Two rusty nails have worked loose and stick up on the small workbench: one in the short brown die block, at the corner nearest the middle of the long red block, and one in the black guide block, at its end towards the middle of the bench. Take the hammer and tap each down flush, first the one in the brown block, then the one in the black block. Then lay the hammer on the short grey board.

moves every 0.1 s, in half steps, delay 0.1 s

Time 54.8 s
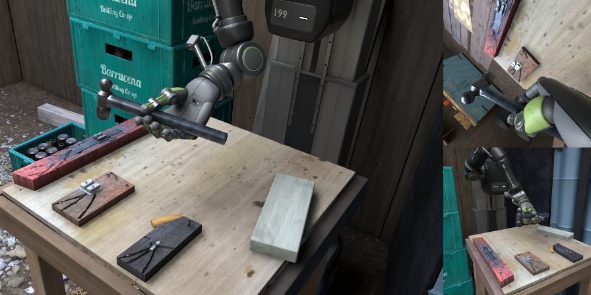C531 R478572403436473428473596489003t517540612i524564613m506554611r489557610l472561599e496494469

R478722501496498422500t503522490e423624488
R491588504500500471500e472546493
R511354499502500552500e553418508
R522304500505500566500t505525488i500485495l500497500e567392515
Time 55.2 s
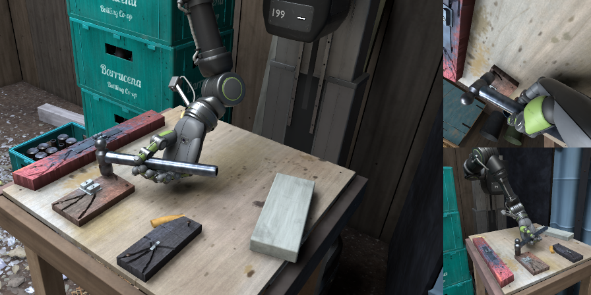C531 R475593403432487428495599487003t516540612i524564613m506554611r489557610l472562599e489507467

R515400504503502534500t503523489e534448511
R495582503500500471500e472544491
R479718499495498423500l499499500e423622488
R488626503499500456500e459568493
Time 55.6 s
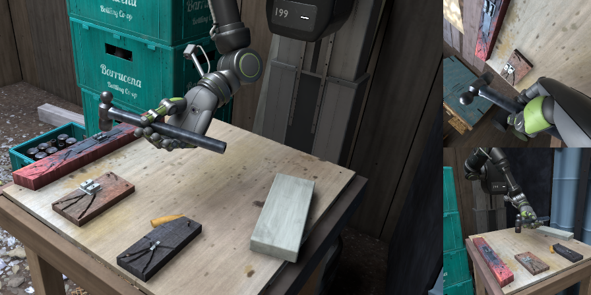C531 R476586403433483428488599488003t516540612i526564613m506554611r489557610l473561599e495497468

R506394504503500539500e538438506
R522298500504500569500t505526488i498486496l500497500e570388513
R520372504503502545500
R499546503501500484500
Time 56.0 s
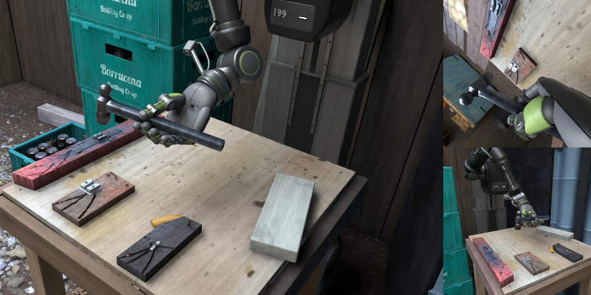C531 R477574403436474428474596488003t516539612i526563613m506554611r489557610l472561599e496495468

R479702499494498427500t504524489i497485495l500499500e426610489
R484664503497500442500e445590491
R504452505502500519500e522470500
R522304500505500566500l500496500e570390513
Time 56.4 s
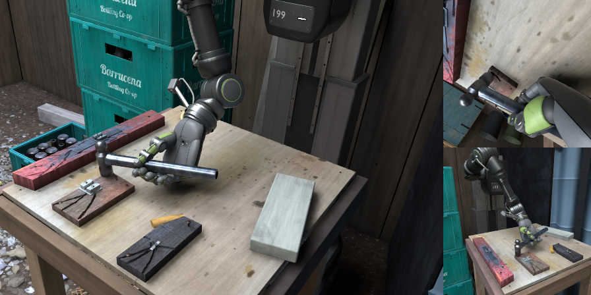C531 R474597403431491428501599487001t517541611i524563613m506554611r489557610l472562599e488508467

R518340500503502554500t502518491i500481494l500499500
R504492505502502504500i500480494m499499499
R485662501496500444500
R481702502495498429500m499500500e431614486
